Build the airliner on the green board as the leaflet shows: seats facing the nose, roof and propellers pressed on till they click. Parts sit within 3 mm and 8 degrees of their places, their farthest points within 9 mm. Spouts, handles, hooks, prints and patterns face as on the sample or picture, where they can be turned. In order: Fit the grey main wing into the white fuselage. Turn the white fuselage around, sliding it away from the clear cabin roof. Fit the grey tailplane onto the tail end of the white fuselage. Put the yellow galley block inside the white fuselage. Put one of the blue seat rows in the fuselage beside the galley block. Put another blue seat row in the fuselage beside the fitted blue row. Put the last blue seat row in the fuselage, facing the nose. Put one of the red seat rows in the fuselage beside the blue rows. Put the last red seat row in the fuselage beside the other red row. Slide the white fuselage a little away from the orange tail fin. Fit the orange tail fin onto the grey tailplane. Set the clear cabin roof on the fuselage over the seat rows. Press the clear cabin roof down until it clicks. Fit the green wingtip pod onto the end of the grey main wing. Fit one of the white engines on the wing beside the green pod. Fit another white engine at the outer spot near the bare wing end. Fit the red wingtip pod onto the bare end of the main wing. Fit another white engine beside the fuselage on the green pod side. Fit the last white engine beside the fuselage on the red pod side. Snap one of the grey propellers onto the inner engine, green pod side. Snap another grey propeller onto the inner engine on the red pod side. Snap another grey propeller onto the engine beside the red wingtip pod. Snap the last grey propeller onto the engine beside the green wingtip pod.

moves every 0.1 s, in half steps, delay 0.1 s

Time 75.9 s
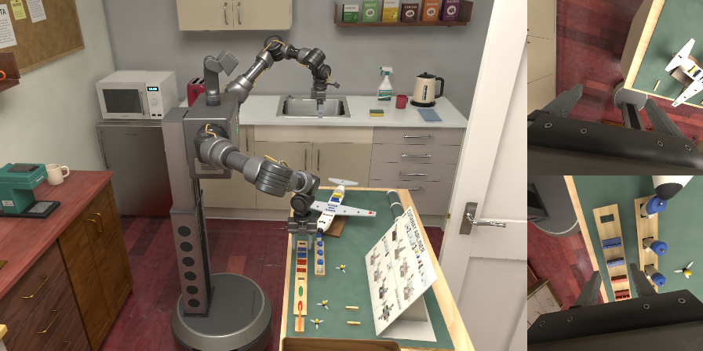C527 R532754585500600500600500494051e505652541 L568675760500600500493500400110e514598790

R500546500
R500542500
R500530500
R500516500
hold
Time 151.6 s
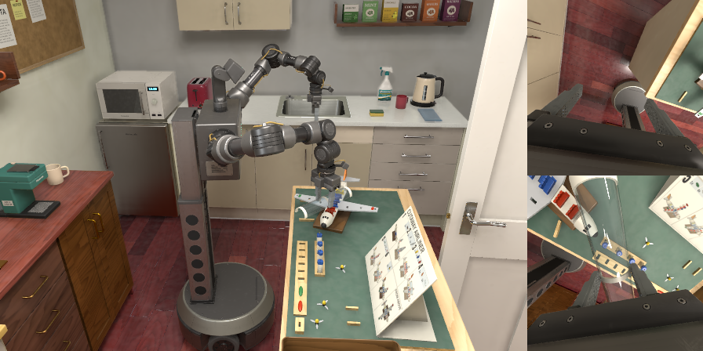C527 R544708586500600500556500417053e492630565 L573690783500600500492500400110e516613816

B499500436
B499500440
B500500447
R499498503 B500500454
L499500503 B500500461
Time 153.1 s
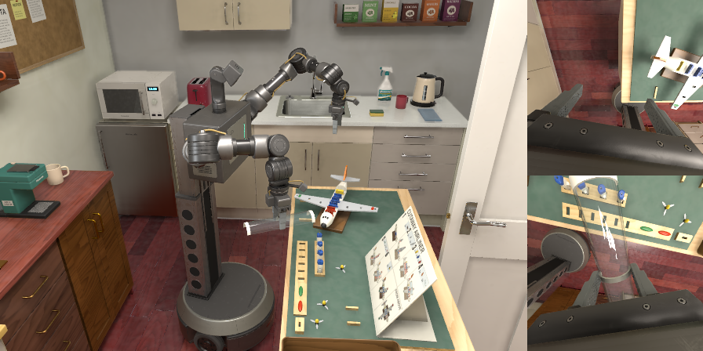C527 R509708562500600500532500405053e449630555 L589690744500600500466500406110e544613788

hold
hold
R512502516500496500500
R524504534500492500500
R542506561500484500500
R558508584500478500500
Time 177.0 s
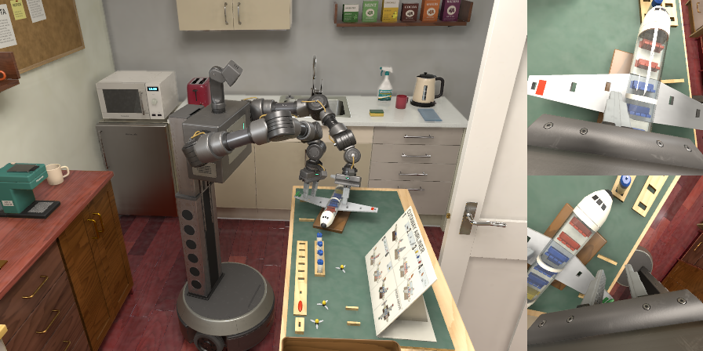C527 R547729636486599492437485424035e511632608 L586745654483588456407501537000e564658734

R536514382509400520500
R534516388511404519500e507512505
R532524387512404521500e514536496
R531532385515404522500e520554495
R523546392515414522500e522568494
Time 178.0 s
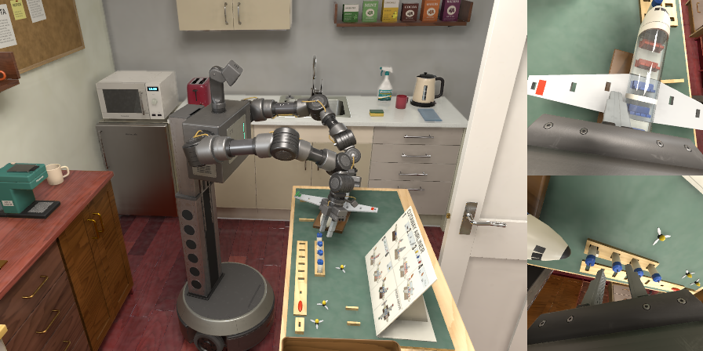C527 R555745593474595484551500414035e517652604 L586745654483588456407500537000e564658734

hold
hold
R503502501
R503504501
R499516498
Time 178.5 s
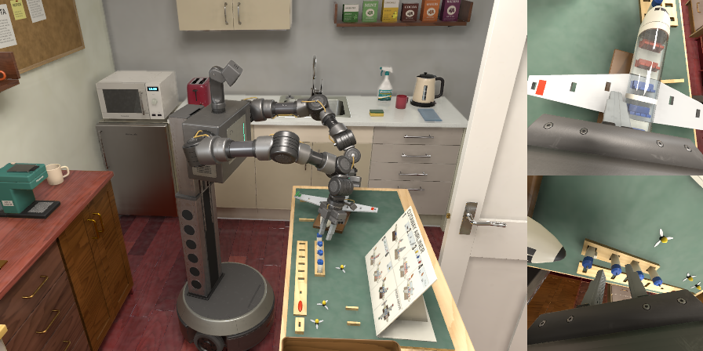C527 R555746593474595484551500414035e517653604 L586745654483588456407501537000e564658734

R495534496
R491550492
R488560491
R488554491e498540480
R492540493e497532483
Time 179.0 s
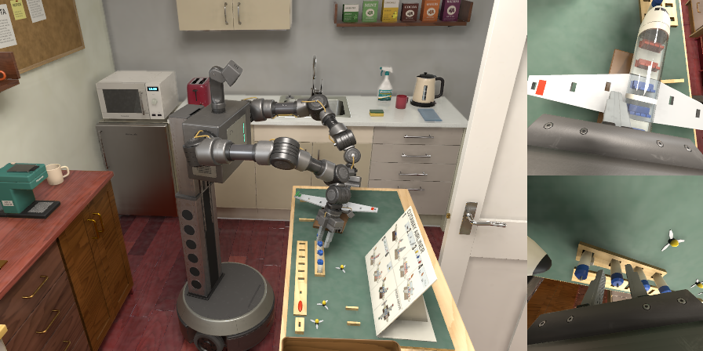C527 R552757591474595484551500414035e516660601 L586745654483588456407500537000e564658734

R497524495e498520492
Re500510500
hold
R504500500500498500474
hold
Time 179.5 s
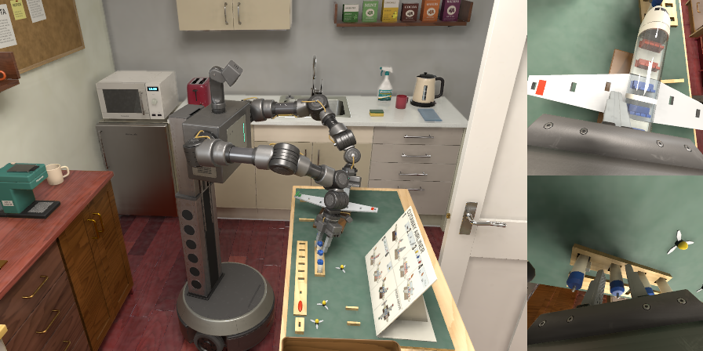C527 R551759591474595484551500414032e516662600 L586745654483588456407500537000e564658734

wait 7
R503504501
hold
hold
R503486498
R502464499501500502500
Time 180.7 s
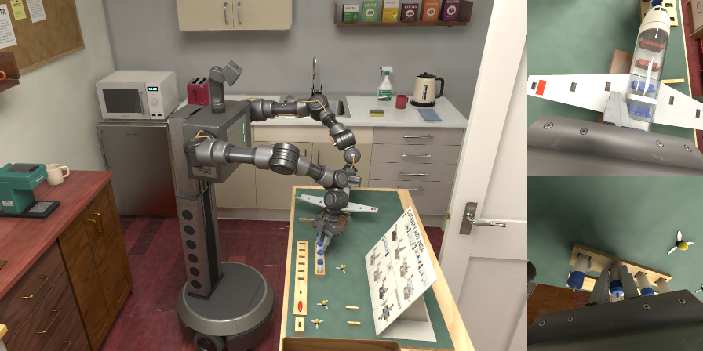C527 R551759591474595484552500414020e516661600 L586745654483588456407501537000e564658734

R501440502503500501500
R493428511506500499500
R477428532520494495500
R460436558535488489500
R448446581549484481500
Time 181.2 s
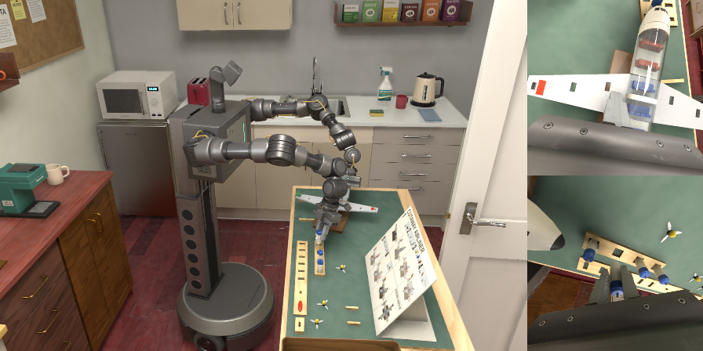C527 R547742597478597495555508417020e507647589 L586745654483588456407500537000e564658734

R447456596556480477500
R455464602558480473500
R465468608558480469500
R477474608558480464500
R487478609557480462500
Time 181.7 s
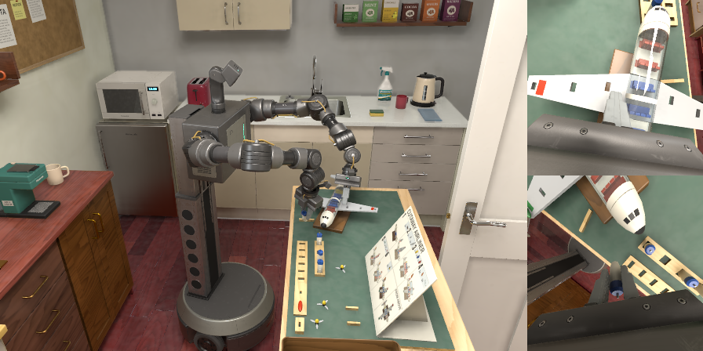C527 R536732622500593538573526437020e485649564 L586745654483588456407501537000e564658734

R499482609556482461500
R509484611554484457500e462574462
R520488611552488454500e476578475
R531492609549490453500e494592490
R544502608548492451500e510606506
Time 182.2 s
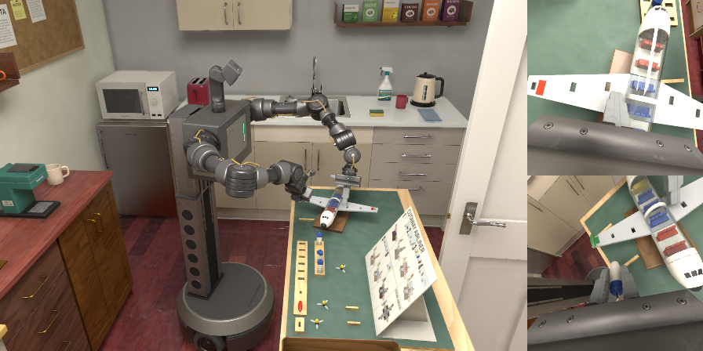C527 R537728647520567571588520456020e478667557 L586745654483588457407501537000e564658734

R553510603546494452500
R550528587538498457500
R543542566529500467500
R528550537517500481500
R515550514
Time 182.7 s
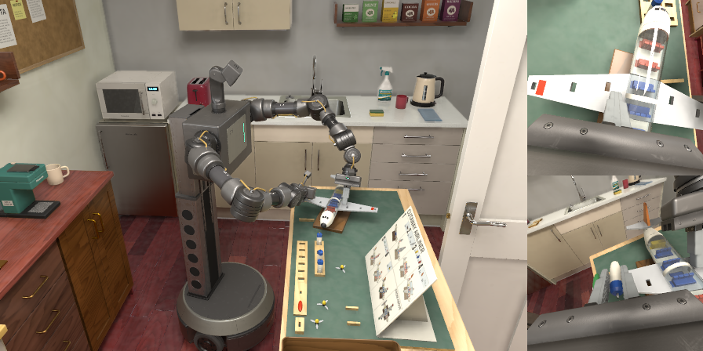C527 R547733668534533588593501464020e483691563 L586745654483588456407500537000e564658734

R506536503
R503518501500502500500
hold
hold
hold
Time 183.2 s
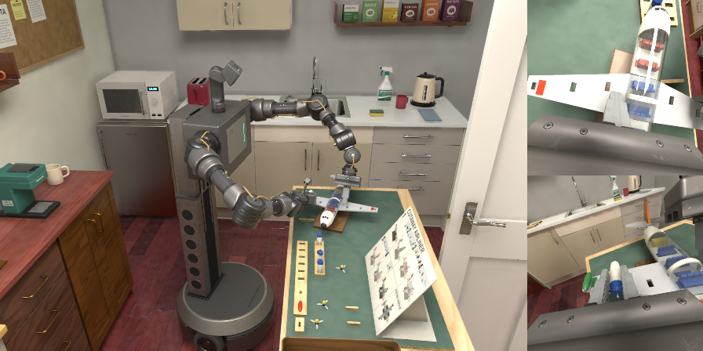C527 R548739669535531588593499463020e483695564 L586745654483588456407501537000e564658734

R502510499 L492528507506500503500
R502516499 L491528508508500502500
R502514499
L491528508506500503500
hold
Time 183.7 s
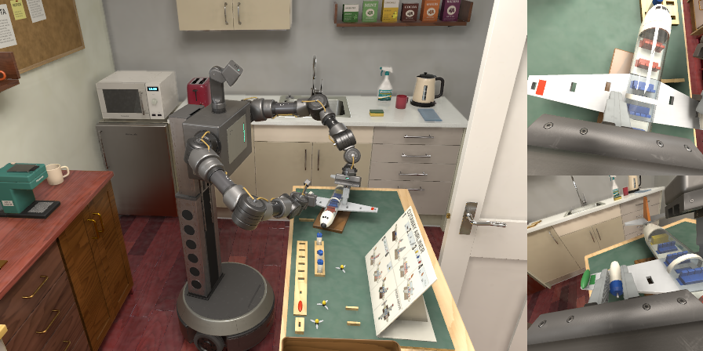C527 R548741669535531588593500463020e483696564 L586745654484589458407500537000e564657733

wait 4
R501500502
hold
hold
hold
R503506501
R503510501498500501500
R501514502
R501514502
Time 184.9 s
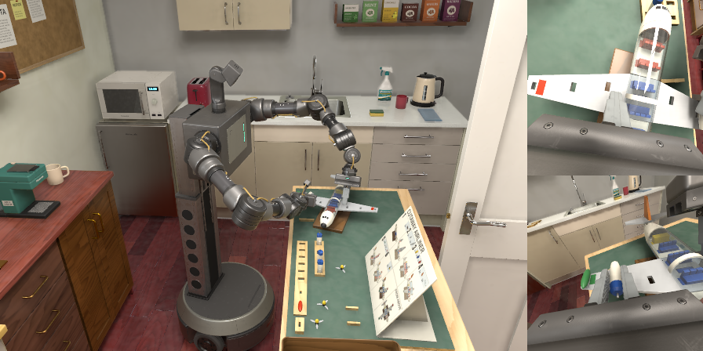C527 R548742669535532588593500463020e483696564 L586745654484589458407500537000e564657733

R502510499
hold
hold
R502512499
R500518500498500504500
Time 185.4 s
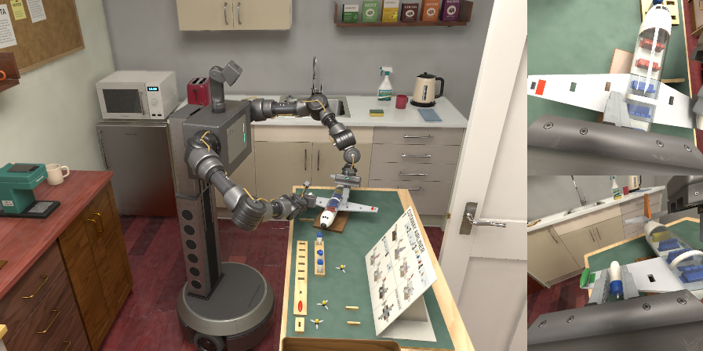C527 R547743669535531588593499463020e483697564 L586745654484589458407501537000e564657733

R500522500496500505500
R498524501
R499520503496500505500
hold
hold
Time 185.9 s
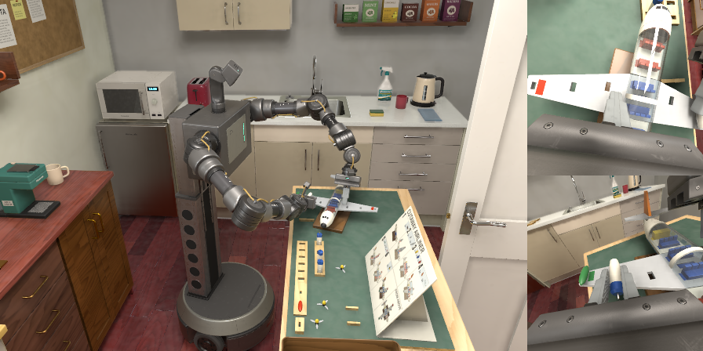C527 R547744669535532588593500463020e483697565 L586745654484589458407501537000e564657733

R501510502
R503502501498500504510 L491528508
hold
R503500501
hold
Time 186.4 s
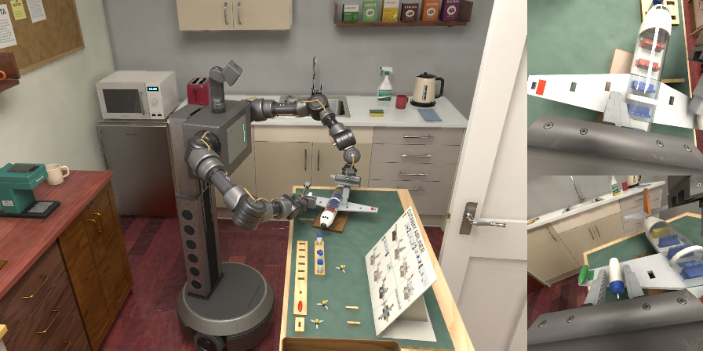C527 R547744669535534587593501463030e483697564 L586745654484589458407500537000e564657733

R502498499
R502488499
R503476501
R503468501
R503470501500500500470
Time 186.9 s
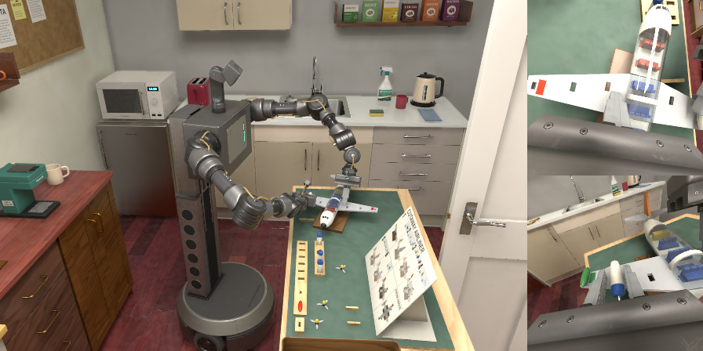C527 R547740669535534587593501463030e483694564 L586745654484589458407500537000e564657733

R505482504499500503500
R505494509
hold
hold
R503502501
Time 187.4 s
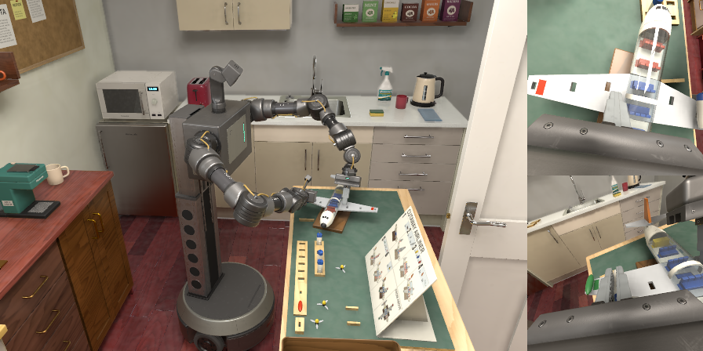C527 R548737670534535587593502463000e484693564 L586745654484589458407500537000e564657733

hold
hold
R503504501
R503508501500498500500e504500502
R503514501e504500502
R503514501
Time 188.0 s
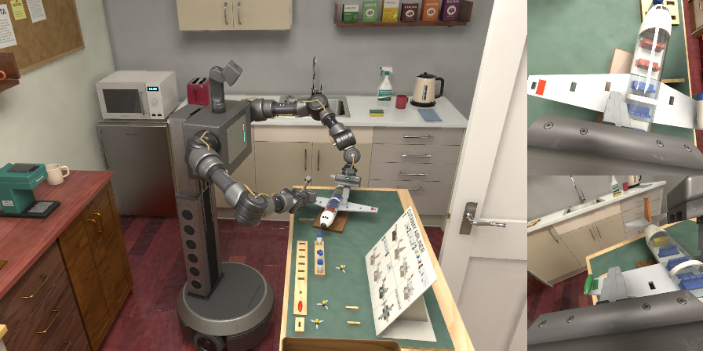C527 R548738670534534588593501464000e485693564 L586745654484589458407500537000e564657733

R500516500
R499518498497500502500
R499520498
hold
hold
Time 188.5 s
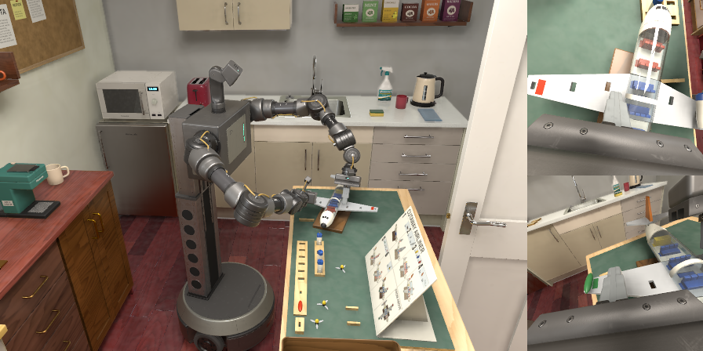C527 R547739670534534588593501464000e485693565 L586745654484589458407501537000e564657733

hold
R504508500498502501500
R504498500500502500500
R503484501
R503466498498502501500 L491526508
R503450482488500503500 L491510508
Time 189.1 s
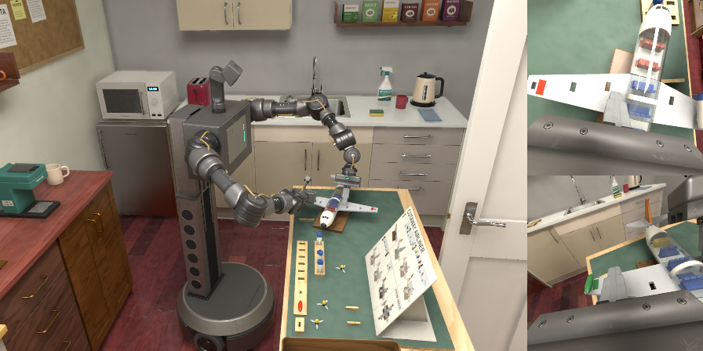C527 R548734670535535587593500463000e484692564 L586745654484589458407500537000e564657733

R504448459475500505536 L489488509505502504500
R506460430459500510500 L484456509505512497500
R504478407447500512500e500374488 L485424506505524488500
R503492394441500513500 L475424510507548475500
R505502384437500515500 L464444514509570467500e472424479
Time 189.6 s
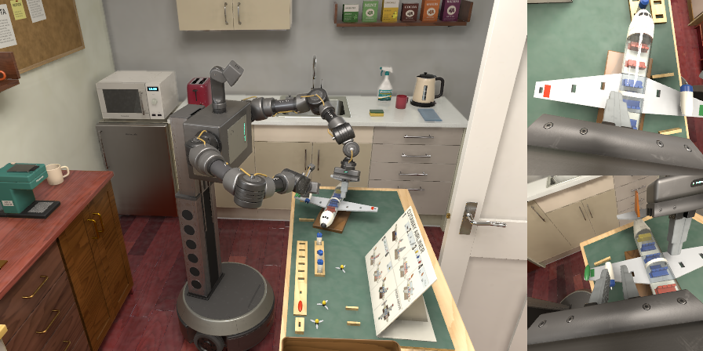C527 R549727649530568567593494464036e484666560 L581732656485593466418508557000e561646733

R505510384438498517500 L460466514511584463500e471440473
R506514383438498517500 L461480516514588464500e473456469
R505518381437498518500 L461488516514590469500e470460464
R503518381438496520500 L461496516516590472500e471468461
R502520379438496520500 L458506515518592476500e471478457
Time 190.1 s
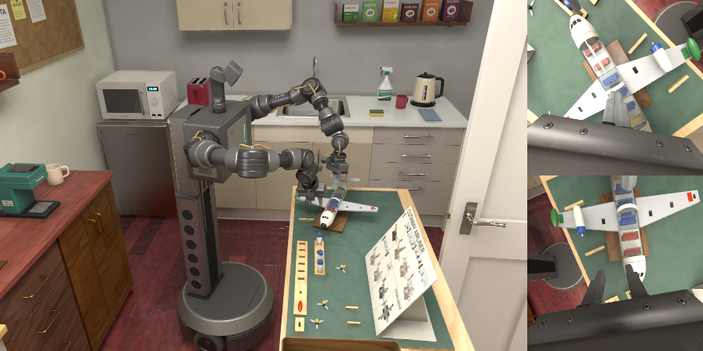C527 R550731620517596524595491470036e489645569 L571728660494599486485513598000e554634726

R502520379438496520500 L460516514519590480500e475490457
R502524376439496522500 L466536513517578486500e486512460
R501526374440496523500 L474552511515564489500e496532465
R500532373441496522500 L485558506509538495500e508546477
R500536373441496522500 L495550503e511542487
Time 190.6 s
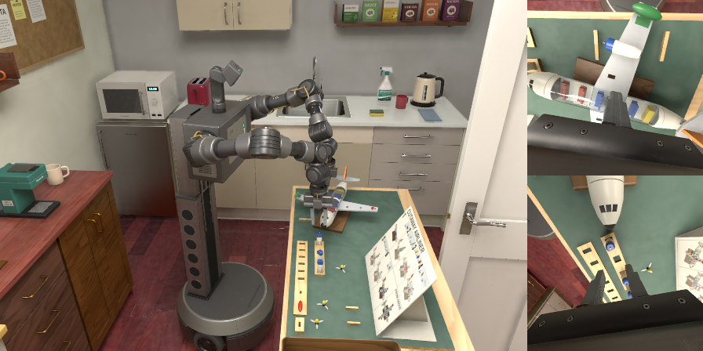C527 R550736592501598480597494476036e501638584 L564737662500600499537501593000e551637717

R498544381448496521500 L498530501e508526493
R497550395457496518500 Le502512496
R494550425474498511500
R495544455487498505500
R495528480 L499500498
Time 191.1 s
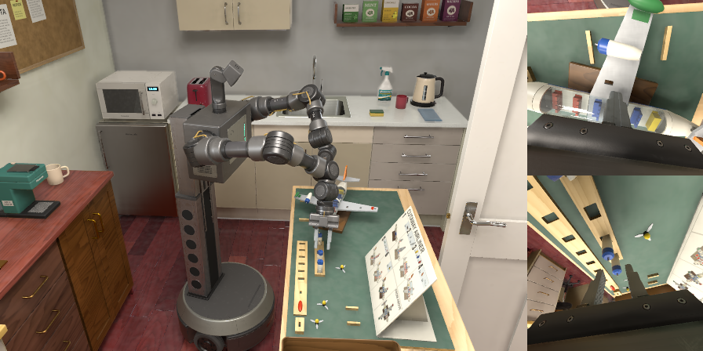C527 R549746570490587452598500479036e510649592 L564741662500600499537501593000e552640717

hold
hold
hold
hold
L500500500502500499500
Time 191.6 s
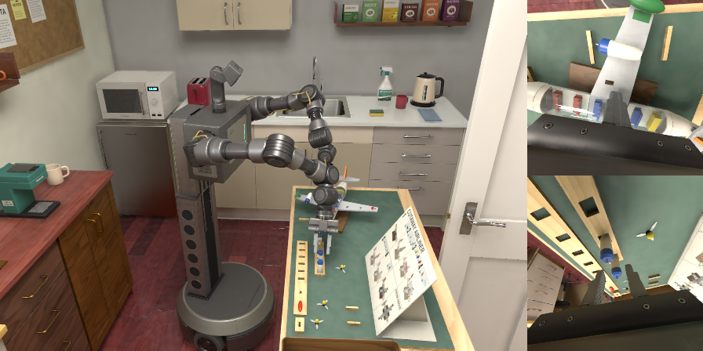C527 R549748569490587451598500480036e510650592 L564741662500600499537501593000e552641716

R498502501
hold
R498500501
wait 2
R497514490
R494530482
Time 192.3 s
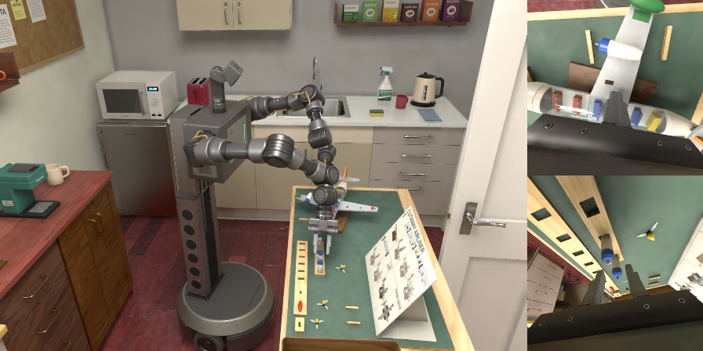C527 R549748569490587451598500480036e510650591 L564741662500600500537500593000e552641716

R494546473e497546479
R495550471e496550477
R494544473e495544480
R496530481e498530489
R498514492e498518492
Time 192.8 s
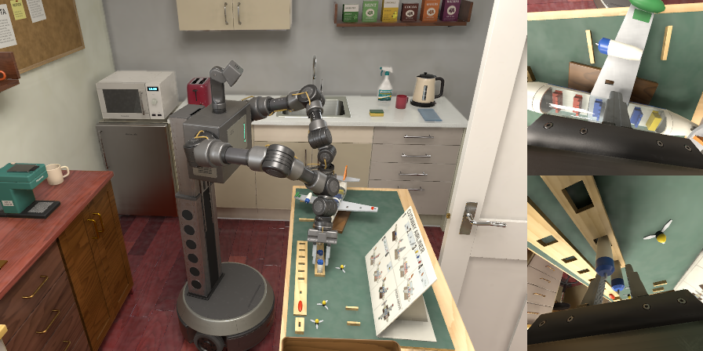C527 R547759563489587451598500479036e509660587 L564741662500600500537500593000e552641716

hold
hold
R498500501500500500473
hold
R500500500
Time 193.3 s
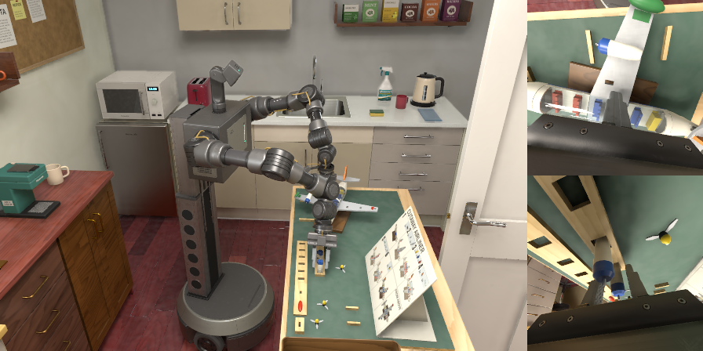C527 R547759562490587451598500479035e509661586 L564741662500600500537500593000e552641716

hold
hold
hold
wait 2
R500482500
R504464502
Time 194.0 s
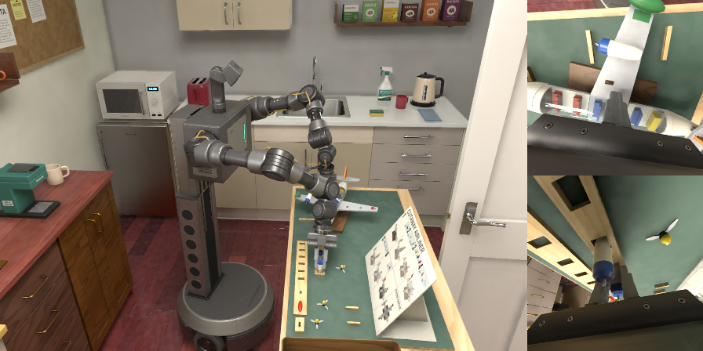C527 R547759562490587451598500480020e509660586 L564741662500600500537500593000e552641716

R518444511507502496500
R535438521515502494500
R565436536528502488500
R589444555539502484500
R605450569549504481500
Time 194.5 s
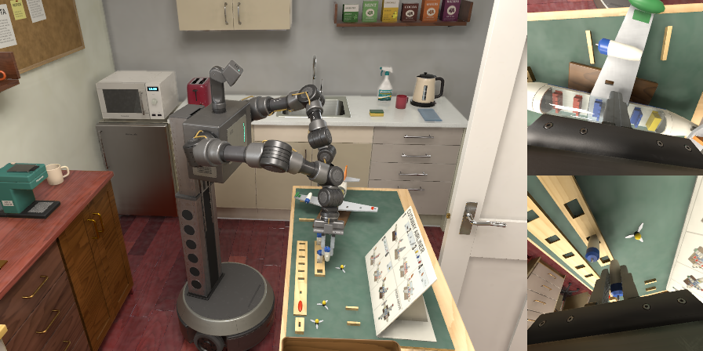C527 R559744569496594467597497478020e508652587 L564741662500600500537500593000e552641716

R606458580551504480500
R603464591552504479500
R597466599557504479500
R588468604558504480500
R581472612560504479500
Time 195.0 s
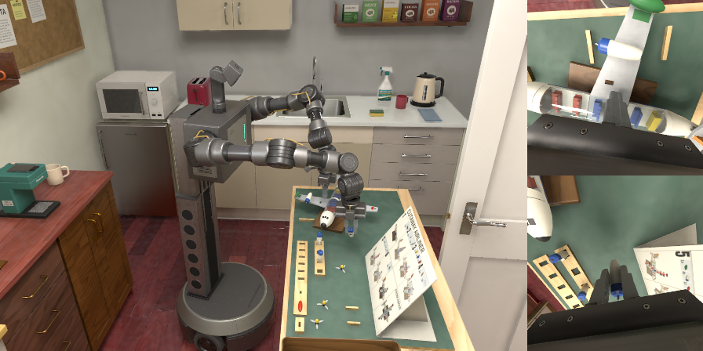C527 R584735592512598513595492471020e514656596 L564741662500600500537500593000e552641716

R572476620561504481500
R563478625561504481500
R552482629560504484500
R543486634560504484500
R531496634558502485500e498572492
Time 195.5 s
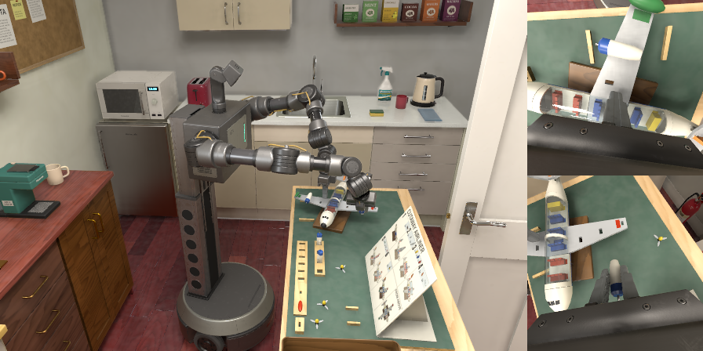C527 R600730626527574562593495464020e516666599 L564741662500600500537500593000e552641716

R525504631555502487500e497580495
R515520607545502490500e497582502
R508534581533502493500e496574505
R501544546519500496500e497556511
R499544519
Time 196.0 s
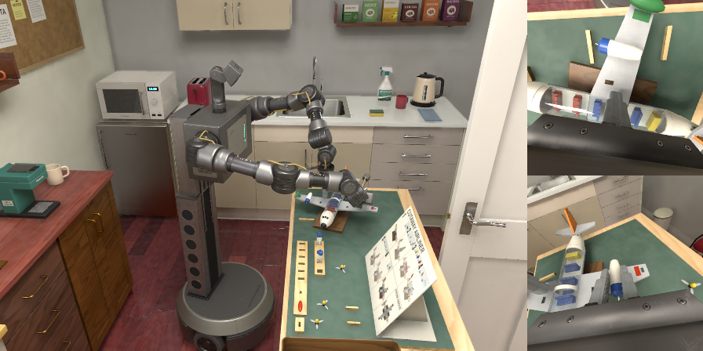C527 R603736647532551580593500463020e516684600 L564741662500600500537500593000e552641716

R500528504502500499500
hold
hold
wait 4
R500498500
hold
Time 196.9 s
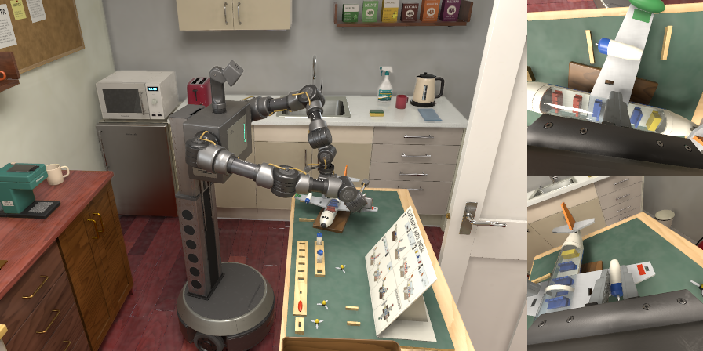C527 R603739647532551580593500463020e516686601 L564741662500600500537500593000e552641716

hold
hold
R498508501501498502500 L500512500
R498516501501496502500 L498522501498498501500
L498526501
R501506502 L500522500
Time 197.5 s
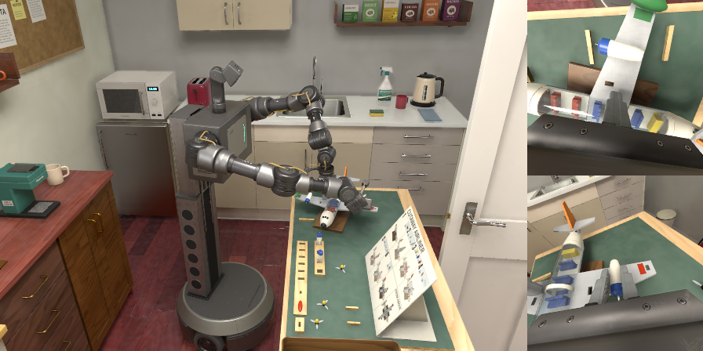C527 R602741647531550581593500464020e517686604 L564744662500600500537500593000e553643716

L498518501501500502500
L497514502
L497518502
L495522503
hold
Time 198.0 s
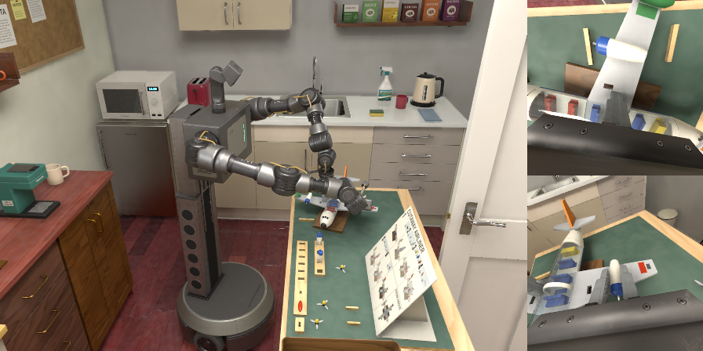C527 R602741647531551581593500465020e517686605 L564746662500600499536501593000e553645716

L495524503
hold
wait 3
R505502497
hold
hold
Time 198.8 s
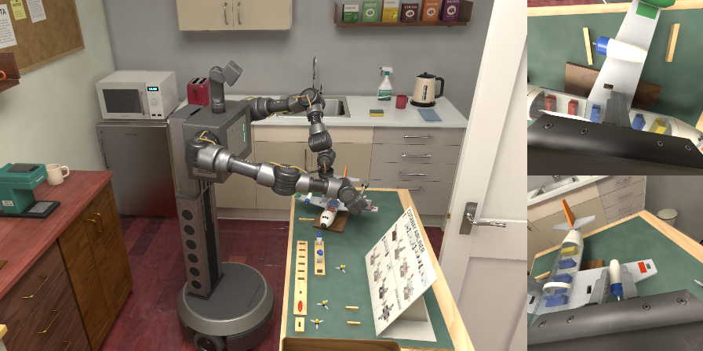C527 R602741647531551581593500464020e517687605 L564746662501600499536501593000e553645716

hold
R504506502500498500500
R504510502
R504514502 L495524503502500503500
R504514500498500501500
hold
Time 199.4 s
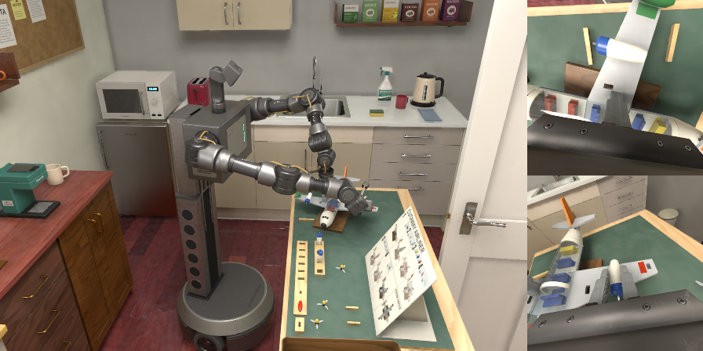C527 R603742647530550581594500465020e518687608 L564746662501600499536500593000e553645716

R503510501
hold
hold
R502512499
R502518499
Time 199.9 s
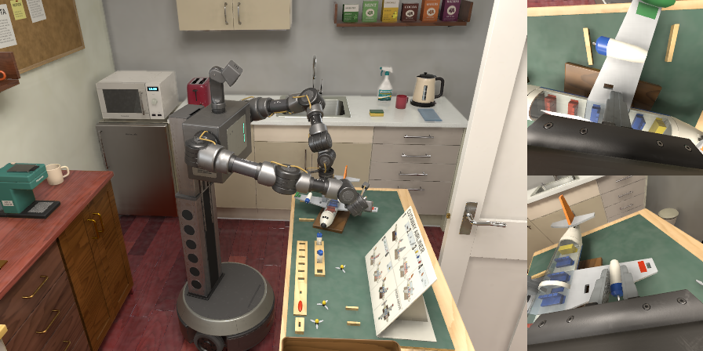C527 R603743647530551581594500465020e518688608 L564746662500600500536500593000e553645715

R500522500497500502500
R500524500496502505500
R500524500
R500520500498500504500
hold
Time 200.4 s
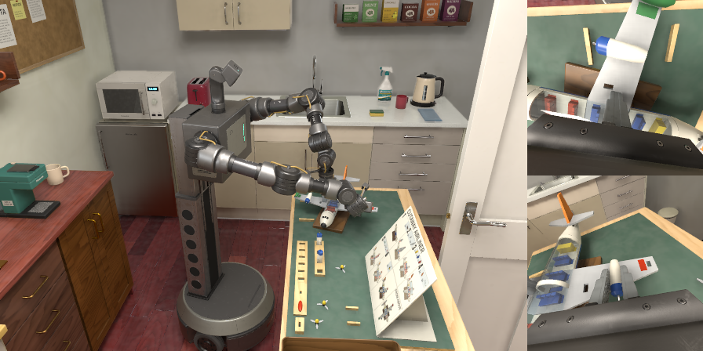C527 R603744647530551580594500465019e518688608 L564746662500600499536500593000e553645715

hold
R500512500 L497518502
R502506499 L497510502
R502504499 L498500501
L497484502
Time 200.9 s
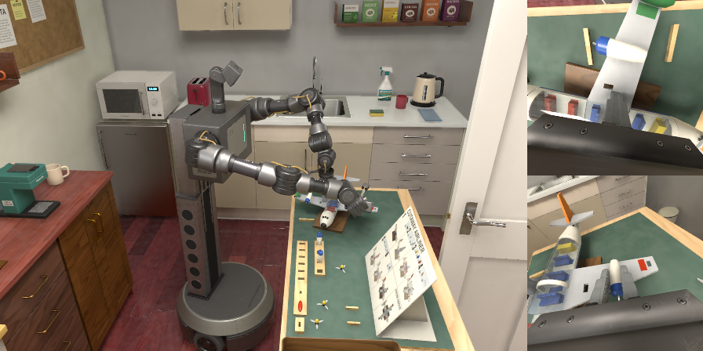C527 R603744647529552580594501465019e518688608 L564746662500600500536500593000e553645716

L493462504
L486446508
L470454515
L453472523
L443490526
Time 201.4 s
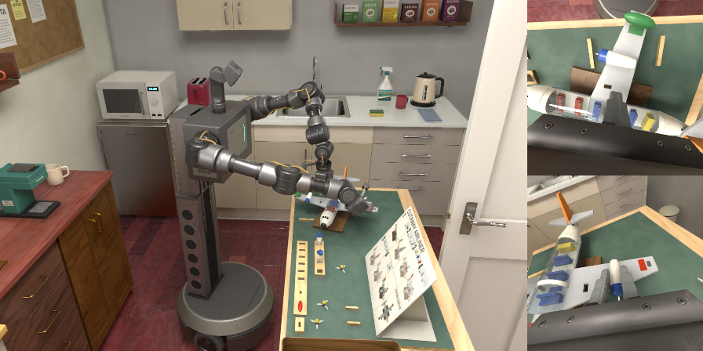C527 R603744647529552580594501465019e518687608 L558737665499600500536500593000e552637720

L441502525
L450516522
L463522517e503504501
L480518509
hold
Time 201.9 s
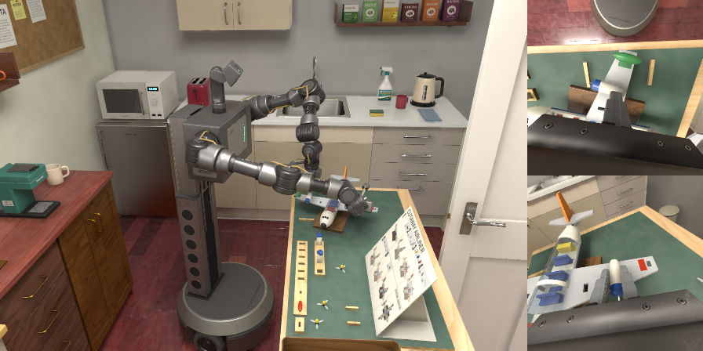C527 R603744647529552580594501465019e518687608 L548739670499600500536500593000e553636722

hold
hold
L500508500
L500516500503500501500
R500506500 L500518500
R500512500 L503518501
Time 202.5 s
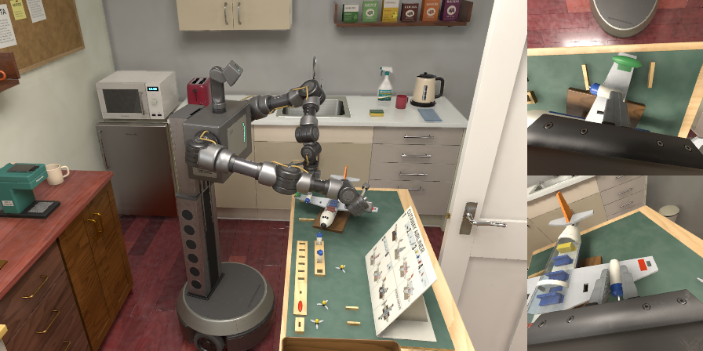C527 R603744647529552580594500465019e518687608 L547741670499600501536499593000e553637721

R500518500 L503522501
R499520503 L503524501
R499520503 L502524499
hold
hold
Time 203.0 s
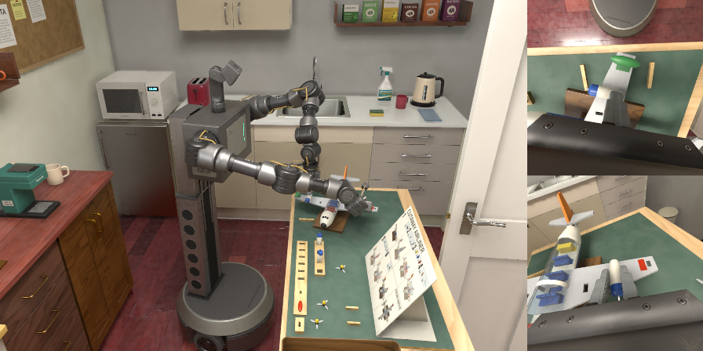C527 R603744647530552580594499465019e518688608 L547741670500600501536499593000e554638721

hold
L504520500
L505520501
hold
R500520500 L504518502
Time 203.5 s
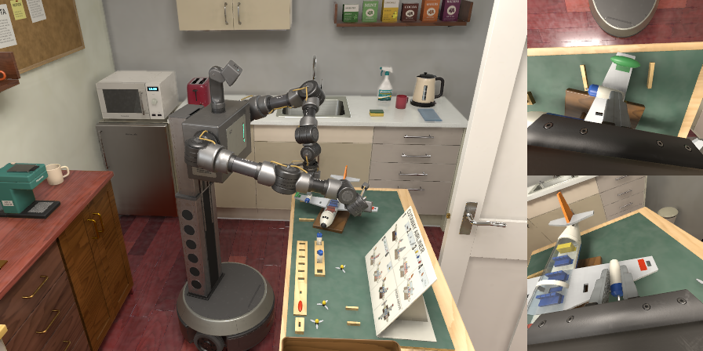C527 R603744647530552580594499465019e518688608 L547741670499600500536500593000e554638722

R500516500 L503514501
R500512500 L501508502
R502508499 L501500502
R502504499 L501494502500500500500
L501494502
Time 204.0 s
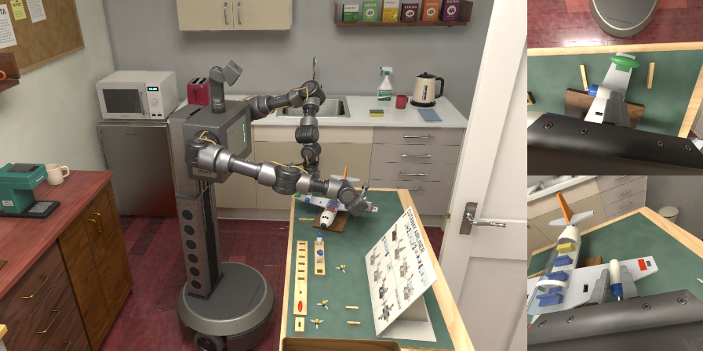C527 R603744647529552580594501465019e518688608 L547741671499600501536500593000e554637722

hold
L500498500
hold
hold
R502500499500500500511 L502486499
